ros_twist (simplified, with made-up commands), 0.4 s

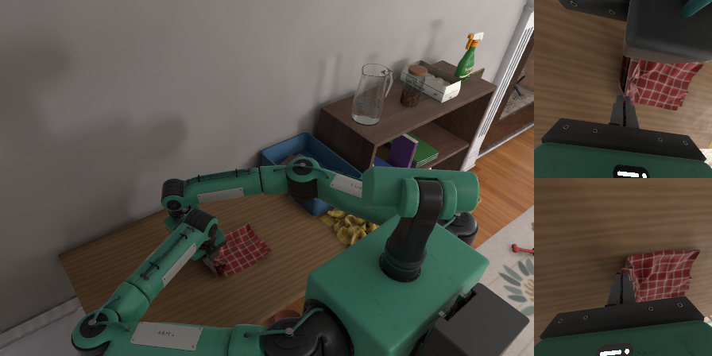R 665 138 85, -3 -16 -99, 0 -99 16, 2. L 554 140 88, 12 -17 -98, 0 -99 17, 2. Base. Camera -177 554 1158, 57 -49 -66, -62 -78 4

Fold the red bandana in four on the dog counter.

right_twist: {linear: {x: 0.000, y: 0.017, z: -0.013}, angular: {x: -0.01, y: 0.01, z: 0.00}}
right_gripper: {position: 0.003}
left_twist: {linear: {x: 0.000, y: 0.015, z: -0.014}, angular: {x: 0.00, y: 0.00, z: 0.00}}
left_gripper: {position: 0.000}
cmd_vel: {linear: {x: 0.000, y: 0.000}, angular: {z: 0.000}}
